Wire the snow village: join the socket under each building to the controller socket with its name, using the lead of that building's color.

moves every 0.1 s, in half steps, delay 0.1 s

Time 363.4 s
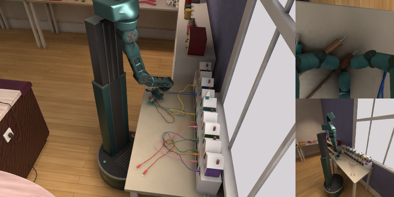C542 R522821611478583551564473572021t500482636i517510637m483510637e497734567

R510504506
R514504507
R514504507
R512502505
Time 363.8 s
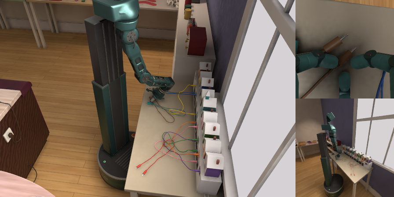C542 R524822612477583551564473572023t500479638i517510637m483510637e499733568

hold
Rt500501500
Rt500502500
hold
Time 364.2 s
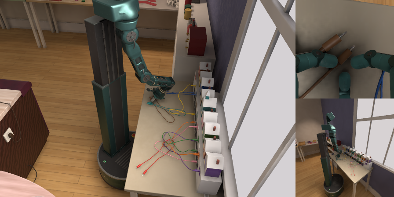C542 R525822612478583551564473572023t500479638i517510637m483510637e501733568

Rt500502499
Rt500502499
hold
R502502501
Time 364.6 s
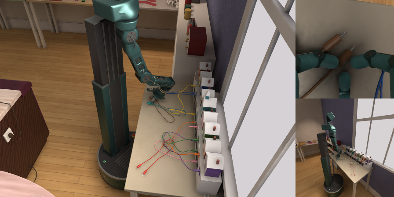C542 R525822612478583551564473572022t500481637i517510637m483510637e501733568

hold
Rt500501499
hold
hold
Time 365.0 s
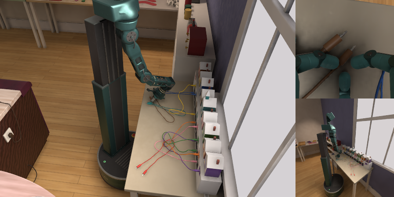C542 R525822612478583551564473572021t500481636i517510637m483510637e501733568

Rt500501500
hold
hold
hold
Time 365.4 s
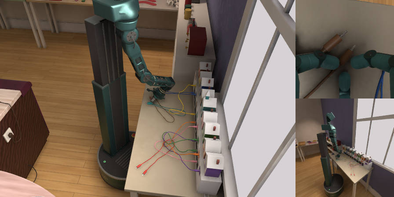C542 R525822612478583551564473572021t500482636i517510637m483510637e501733568

R502498501
R500488502
R498478500502498500500t500500501
R494482499500492500500
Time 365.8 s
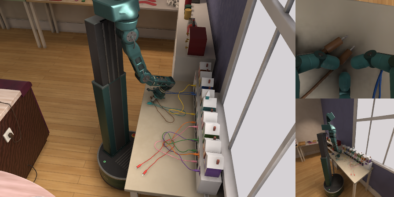C542 R525820612478583551564473572021t500482636i517510637m483510637e500733568

R491492498500484500500t500499500
R492500500500480500500
R492504500500480500500
R496514501500488500500
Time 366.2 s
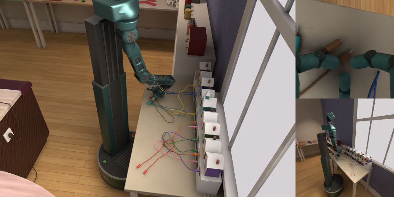C542 R523819612473583549556472578021t500481636i517510637m483510637e499733568

R498522500
R500516500
hold
hold
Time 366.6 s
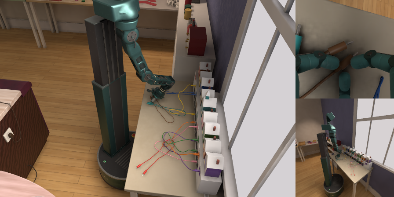C542 R523822612471583548553473580021t500482636i517510637m483510637e502732570

R500502500
Rt500502501i498499500m503498500
R500504498500508500500t500504501i496497500m505497500
R498506499502514500500t500504501
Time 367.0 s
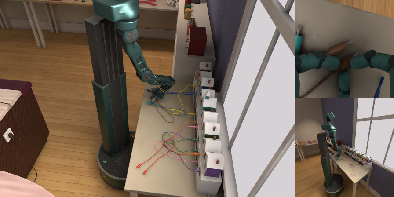C542 R523822612471583548555473579017t500484636i515509637m485508637e502732570

R498506500502512500500t500504500i496497500m505497500
R498506500t500504500i495497500m505497500
Rt500504501m505497500
Rt500501501i495497500m502499500
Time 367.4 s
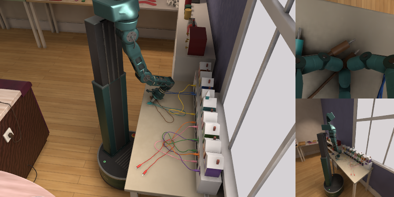C542 R523822611474583550558473576008t500488636i511506637m490506637e501733569

Rt500502499i496498498m505497497
R499504504t500504497i495497497m507496495
R499498502
R499488502t500505497i496498498
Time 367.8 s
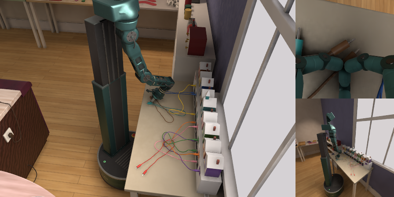C542 R523822611474583550559473576004t500488637i507504634m491505638e501733569

R499476502m507496494
R500468502t500505496i497498498m508496494
R500476500
hold
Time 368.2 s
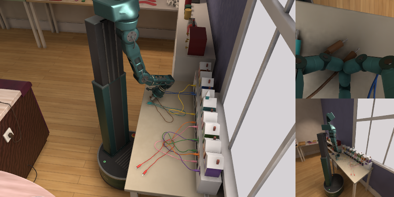C542 R523817612474583550558472576002t500489637i506503634m491505638e497734567

R500500498500500500500
hold
R500500500
hold
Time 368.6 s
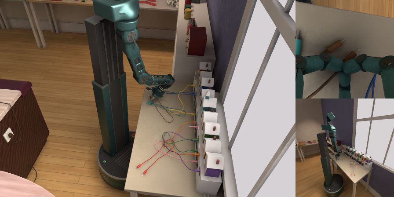C542 R523817612474583550559472576002t500489637i505503634m491505638e497734567

R503484495507508502500t500507496i495497497m510494492
R509458485521520509500t500507495i494497496
R517432475535534510500t500508495m511494491
R523420468544546504500i494496496m512493491
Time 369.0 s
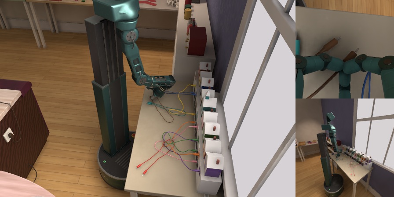C542 R525809610478575563569466564001t500489637i505503634m491505638e492736562

R527414458546554493500t500509494i493496495m513492490
R529414450540560486500t500510493i491495493m514492488
R535414440531564484500t500511492m515491487
R543414432522568482500
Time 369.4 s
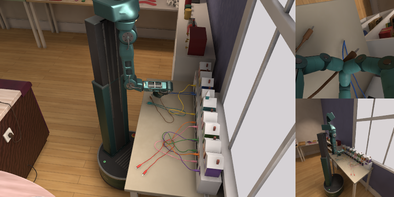C542 R531793602508556582582450527001t500489637i505503634m491505638e479737556

R551418422513570485500
R559428413506570490500
R561446403500568498500
R558468393498568507500i491495493
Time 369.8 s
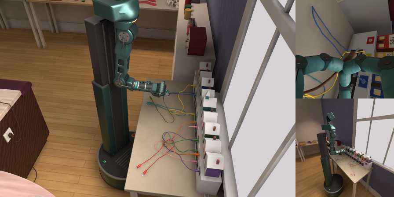C542 R542777585550548572580442483001t500489637i505503634m491505638e465736559

R554486386497568513500
R551500382498566517500
R549510381499564515500
R549516383501564512500
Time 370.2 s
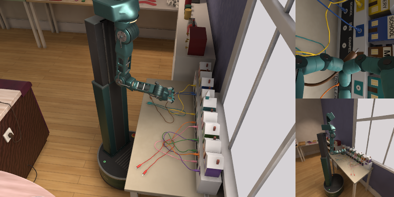C542 R554775561572555542569448449001t500489637i505503634m491505638e467736562

R551526391504564509500
R554540400508562506500
R551554413508554506500
R542560430508546508500
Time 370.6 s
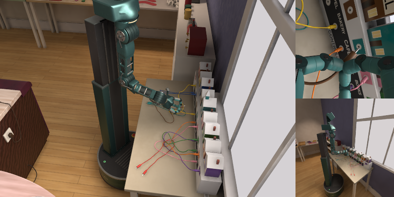C542 R565782538580559510543455422001t500489637i505503634m491505638e473737560

R533558449507536511500
R524548463504526509500
R517532477504516507500
R508516490
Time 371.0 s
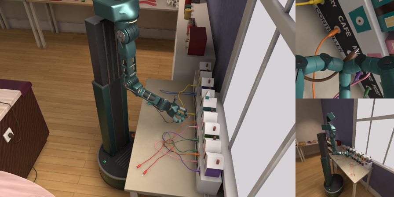C542 R571793527576564494525462411001t500489637i505503634m491505638e480737554

Rt500508495i494497496m512493491
hold
hold
Rt500508494
R506518499501500504500
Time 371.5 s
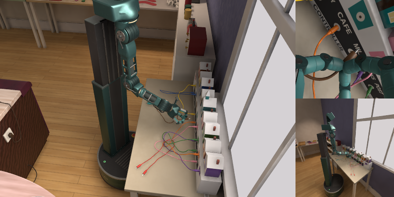C542 R572794526576565494525462411001t500490637i505503634m491505638e481737554

R519552495502498510500
R530574487502498516500
R531576474503500520500t500509494i493496495m513493490
R523558461502504516500t500510493i492495494m514492489
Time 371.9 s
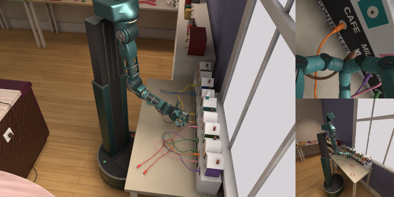C542 R575803525572569495528465411001t500490637i505503634m491505638e487736549

R511534454500506508500t500511492i491495492m515491487
R501514463497508505500i490494492m516491487
R497502480t500510492i492495493m514492488
Rt500509494i494496495m512493490
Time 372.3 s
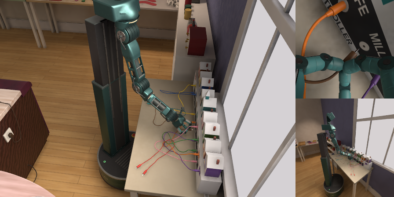C542 R578811517567574493527467410001t500490638i505503634m491505638e497734542

R500500500500500500500
hold
hold
hold
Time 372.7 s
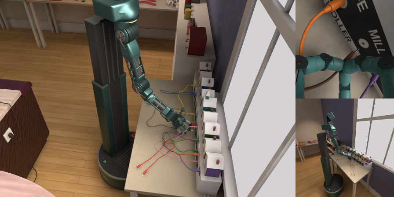C542 R578811517566575492527466410001t500490638i505503634m491505638e497734541

hold
hold
hold
R512498499501502506500
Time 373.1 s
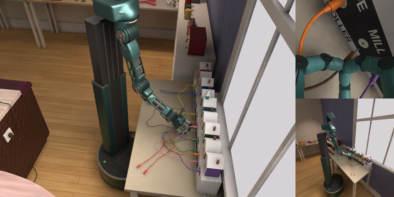C542 R578811517566575492527466410001t500490638i505503634m491505638e497734541

R522498499502504510500
R522498499
R514502499
R507504496
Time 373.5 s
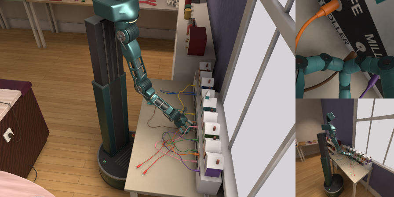C542 R581811516563577491526468409001t500490638i505503634m491505638e501732540

R507502496
R507500496
R508500500
R508498500
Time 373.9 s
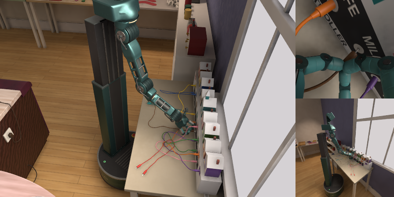C542 R582812516563577491526469409001t500490638i505503634m491505638e503731538

R510498500t500509493i493496494m513492489
Rt500510492i492495493m514492488
Rt500511491i491495492m516491487
Ri490494492
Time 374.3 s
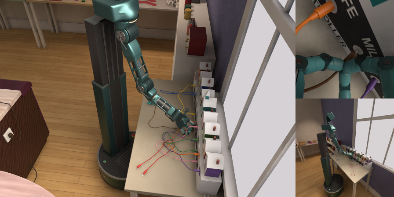C542 R583812516563578491526469409001t500490638i505503634m491505638e503731538

hold
Rt500513490i488493490m518490484
R510498498498498490500t500515488i486492487m521488481
R514498497497498480500i485492486m521488480
R516498496496498474500t500516487
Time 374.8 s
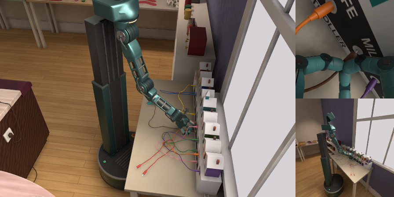C542 R584812516565575491526467409000t500490638i504503634m491505638e503731538

R517496496495498472500
R525492494
R535488491498498490500
R543486489
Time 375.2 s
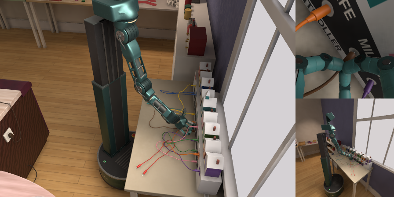C542 R584812516575566491522463410001t500490638i504502634m491505638e501732539

R543486489
R543486489
R541488490
R521494495
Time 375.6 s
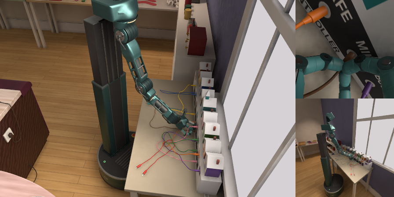C542 R585811516574566492523463410001t500489637i504502634m490506638e503731537

R502500500
R498500500
hold
hold
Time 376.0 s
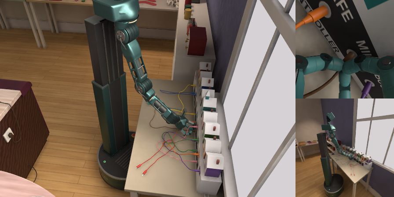C542 R585812516576565491522462410001t500490638i504502634m491505638e501732539

hold
Rt500514489i488493489m520489483
R500500500t500512491i490494492m517490486
Rt500507493i495497495m512493490
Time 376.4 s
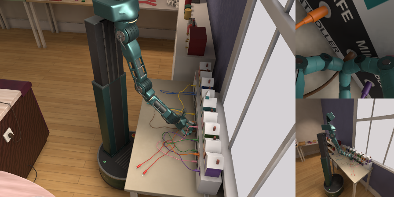C542 R585811516576564491522462410001t500490638i504502634m491505638e501732539

R498500500t500499497i505503500m501499495
Rt500492499i511507502m494504498
R497498503t500491500i512507503m492504499
R494494501m492505500
